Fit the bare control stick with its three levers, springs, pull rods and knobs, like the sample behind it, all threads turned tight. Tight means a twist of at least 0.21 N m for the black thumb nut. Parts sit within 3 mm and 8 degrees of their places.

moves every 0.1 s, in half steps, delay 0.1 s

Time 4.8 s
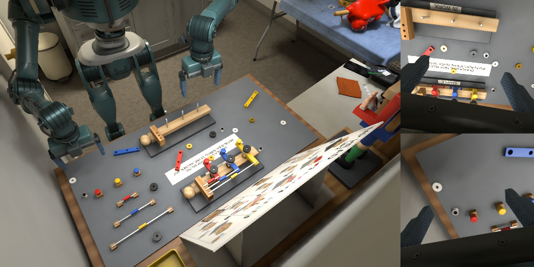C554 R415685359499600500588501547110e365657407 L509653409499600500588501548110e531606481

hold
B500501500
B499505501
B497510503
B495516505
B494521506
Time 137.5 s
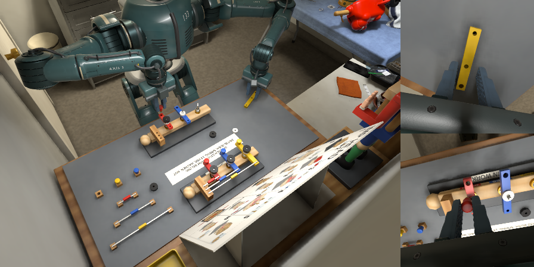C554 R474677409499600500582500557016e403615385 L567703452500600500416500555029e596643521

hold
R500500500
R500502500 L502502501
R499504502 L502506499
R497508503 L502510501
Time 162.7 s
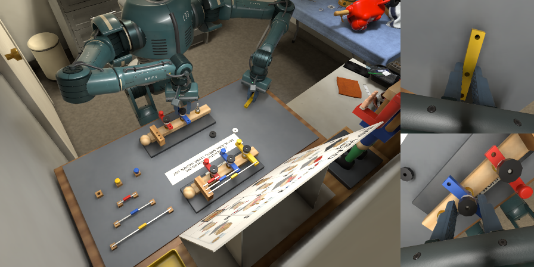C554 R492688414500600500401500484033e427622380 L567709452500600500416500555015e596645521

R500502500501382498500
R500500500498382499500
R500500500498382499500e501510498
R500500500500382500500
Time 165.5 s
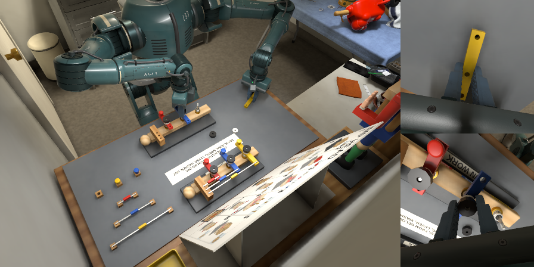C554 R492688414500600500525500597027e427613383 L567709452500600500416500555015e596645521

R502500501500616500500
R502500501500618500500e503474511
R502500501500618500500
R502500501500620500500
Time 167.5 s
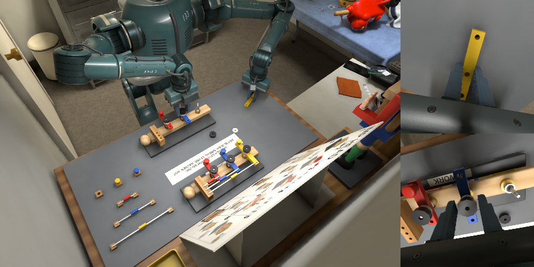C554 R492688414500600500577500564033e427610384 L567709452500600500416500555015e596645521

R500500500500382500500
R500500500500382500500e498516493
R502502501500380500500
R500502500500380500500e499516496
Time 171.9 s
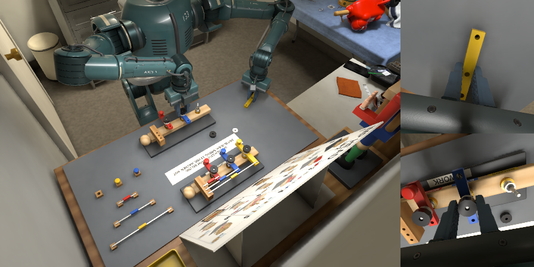C554 R492688414500600500590500544027e428610384 L567709452500600500416500555015e596646521

R502500501500620500500e503474511
R500500500500618500500
R500500500500612500500e504474516
R500500500500572500500
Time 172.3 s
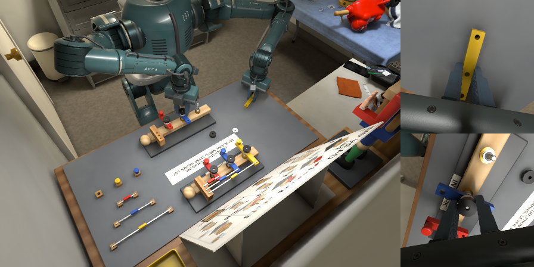C554 R492688414500600500592500460027e429605387 L567709452500600500416500555015e596645521

hold
hold
hold
R500500500500452500510
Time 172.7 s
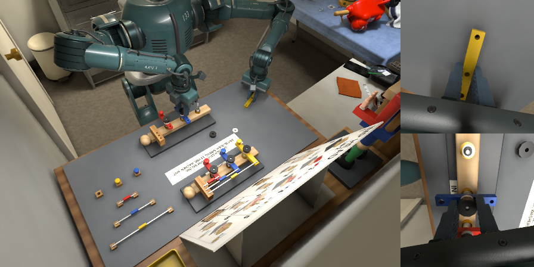C554 R492688414500600500574500433027e429602388 L567709452500600500416500555015e596646521

R500500500500402500506
R500500500501382498500e494524486
R500500500501380498500
R500500500500380500500
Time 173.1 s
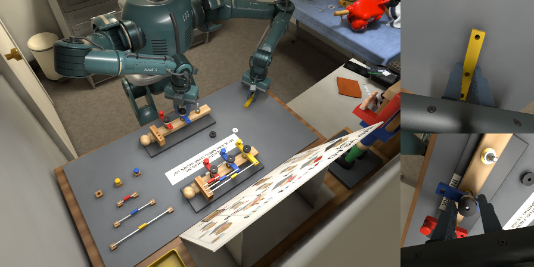C554 R492688414500600500596500473033e428606386 L567709452500600500416500555015e596645521

R501502498500380500500e498522491
R502500499500382500500
R502500501498382499500
R500500500498380499500e498516493
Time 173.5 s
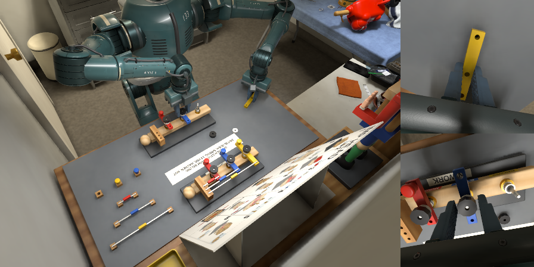C554 R492688414500600500583500556033e427611384 L567709452500600500416500555015e596645521

R500500500500382500500
R500500500500380500500
R500502500500380500500e500518494
R500500500500380500500
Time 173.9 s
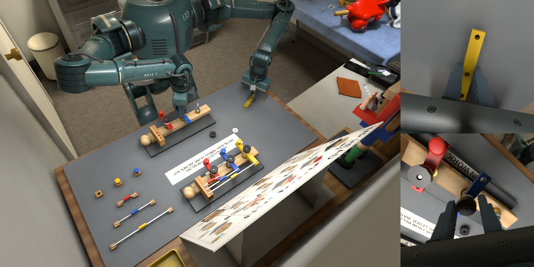C554 R493688414500600500499500600033e427616382 L567709452500600500416500555015e596645521

R500500500500380500500
R500500500500380500500e499514496
R500500500498382499500
R500500500498382499500
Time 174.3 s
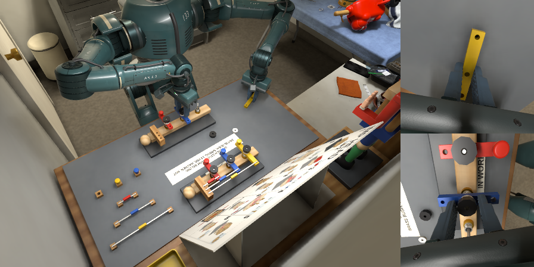C554 R492688414500600501422500562033e427619381 L567709452500600500416500555015e596645521

R500502500500380500500e499514496
R502500501500380500500
R501500498500380500500e499510498
R501500498500380500500
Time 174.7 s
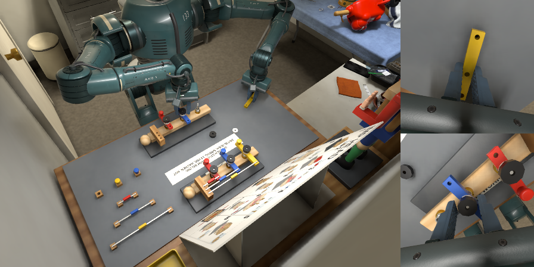C554 R493688414500600500402500480033e427622380 L567709452500600500416500555015e596645521

R500500500500382500500
R500500500500382500500e501508498
R500500500500390500500
R500500500501430498500
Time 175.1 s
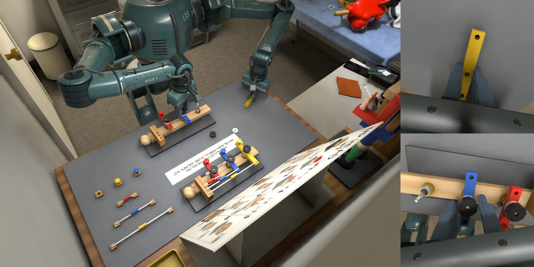C554 R492688414500600500444500417033e427625379 L567709452500600500416500555015e596646521

R500502500500472500500
hold
hold
R500500500500550500467
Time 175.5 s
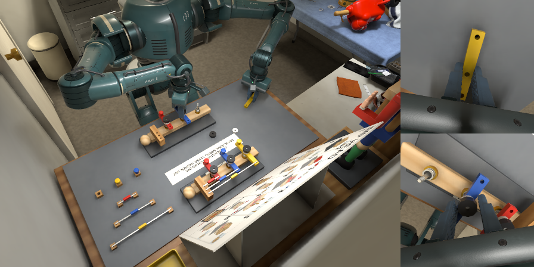C554 R492689414500600500484500401033e427626379 L567709452500600500416500555015e596645521

R500500500500596500500e498488501
R500500500500614500500
R500500500500616500500
R500500500500616500500e501484504
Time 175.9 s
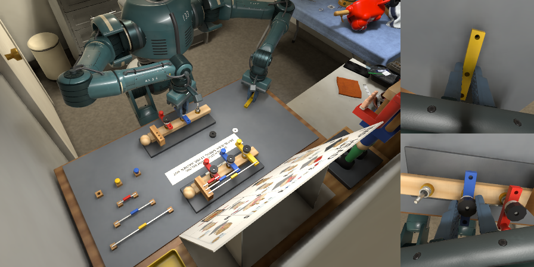C554 R492689414500600500434500425025e427624379 L567709452500600500416500555015e596645521

R502500501500618500500
R502500501500616500500
R502500501500616500500e503484505
R502500501500616500500
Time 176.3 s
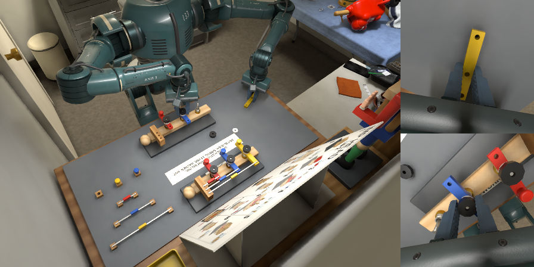C554 R492689414500600500400500500025e427622380 L567709452500600500416500555015e596645521

R502500501500616500500
R502500501500618500500e501484504
R502500501500616500500
R502500501500618500500e503484505
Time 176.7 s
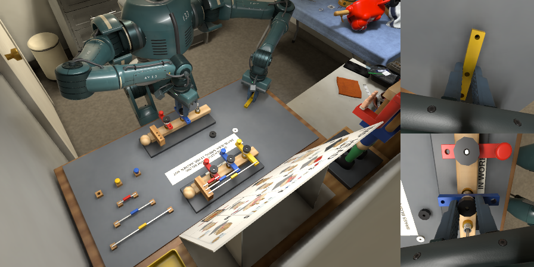C554 R492689414500600500434500575025e427618381 L567709452500600500416500555015e596645521

R502500501500616500500
R502500501500616500500e502480507
R502500501500608500500
R502500501500570500500
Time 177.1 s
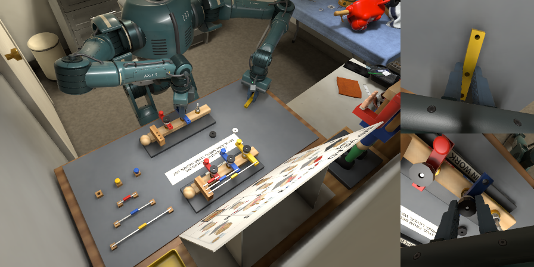C554 R492689414500600500514500599025e427615382 L567709452500600500416500555015e596645521

hold
hold
hold
R502500501500526500500
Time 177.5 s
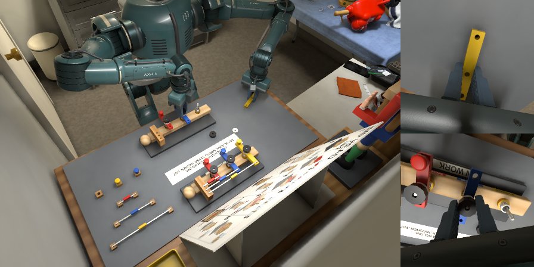C554 R492689414500600500543500590025e427614383 L567709452500600500416500555015e596645521

R502500501500552500500e501488504
R502500501500562500500
R502500501500558500500
R502500501500538500500
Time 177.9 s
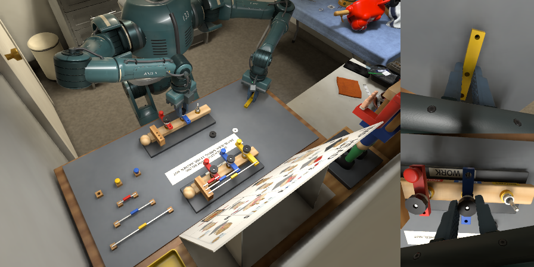C554 R492689414500600500568500574025e427612383 L567709452500600500416500555015e596645521

hold
hold
hold
R502500501500502500514
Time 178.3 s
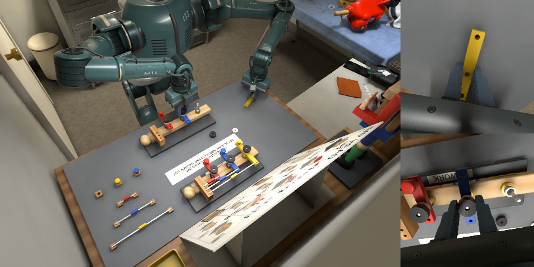C554 R492689414500600500578500562025e428611384 L567709452500600500416500555015e596645521

hold
hold
hold
R498488499 L494488498500496500500
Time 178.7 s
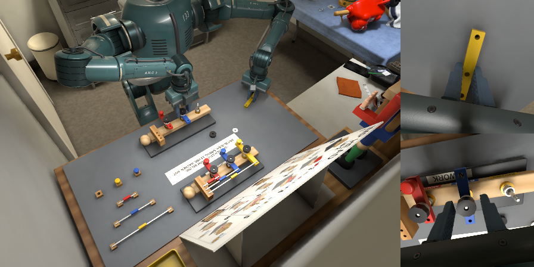C554 R493689414500600500579500562039e428611384 L567709452500600500416500555015e596645521

R498468499 L485464493500492500500
R491456483 L465444483501482498500
R475458451500502500500e444492504 L440440471501468498500
R460470423e424506502 L422442462500458500500
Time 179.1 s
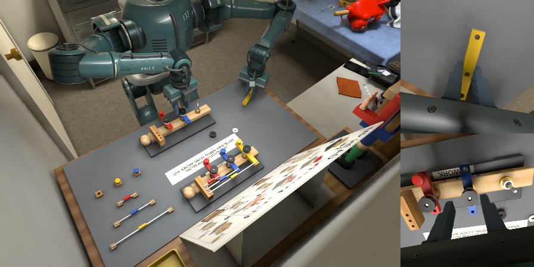C554 R491682411500600500579500561039e425610384 L562701450500600500411500546015e596643518

R452484410e420520501 L414446460500452500500
R449498405e425528500 L414448460500448500500
R450504403500502500500e434528503 L416448460499446502500
R449512405 L415448458498444501500
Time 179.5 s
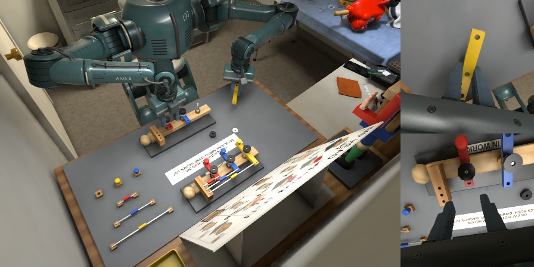C554 R481679392500600500580500561039e409613385 L544689441501600500401500512015e593638500

R450520408 L414454460498446499500
R450528408498502501500 L411460457500446500500
R452530408 L407468455500448500500e442464416
R452530408500502500500e475522505 L409478456499452502500e438464423
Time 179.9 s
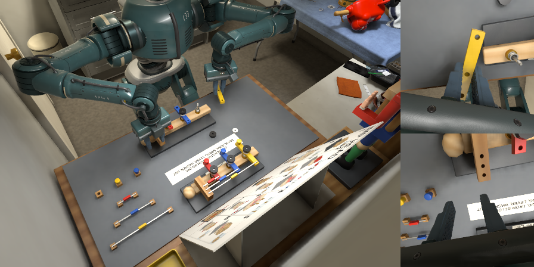C554 R470684372500600500580500559039e398620386 L524679432500600501404501473015e584631481

R452530408500502500500e482518503 L412486459498456501500e435476430
R452532408498502499500e487518500 L425490465498466499500
R452532408e494518498 L443494473500478500500
R454532411e501516496 L467496484499486502500
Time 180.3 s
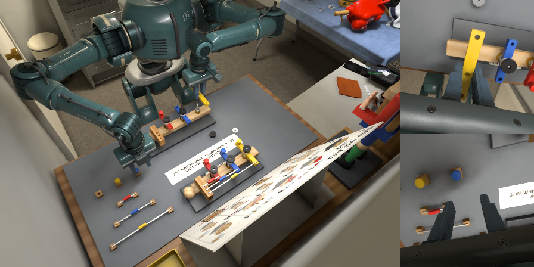C554 R460690353500600501581499558039e393625386 L507676423501600500415501447015e571625466

R458532416498502499500 L487498494
R466532433
R478532456
R488526476
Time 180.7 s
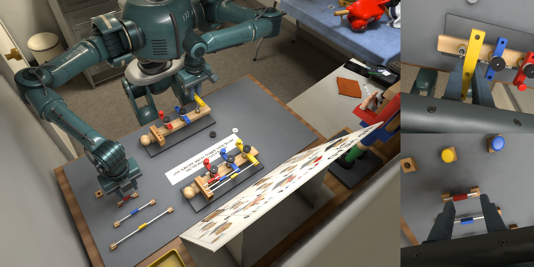C554 R451697337501600500582499558039e394629385 L504676422500600500418500443015e567625463

hold
hold
R502500501
hold
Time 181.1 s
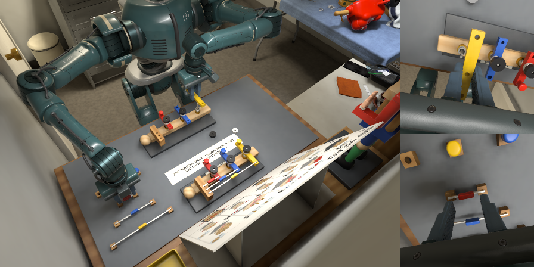C554 R450700335500600500582500558039e395630384 L504676422500600500418500443015e567625463

R500506500500502500500 L504506501
R498514501500504500500 L510512503
R498520501502504501500 L511520505500498500500
R500520500 L511524505
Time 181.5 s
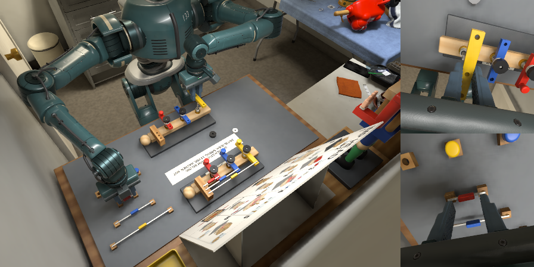C554 R450702335500600500583500556039e395631384 L505678422500600500418500443015e568625463

R502516499500502500500 L510526503
R500514500 L506528502
R500508500 L501526502
L500524500
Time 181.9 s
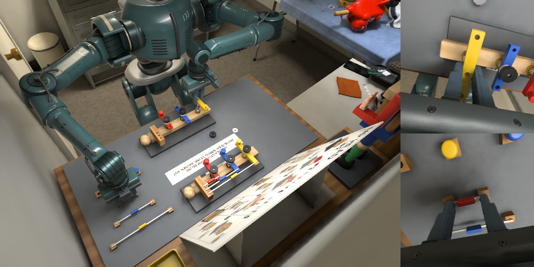C554 R450705335500600500583500555039e396632384 L507684423500600500418500442015e570628464

L498522499
L498522499
L498520501
L499512502
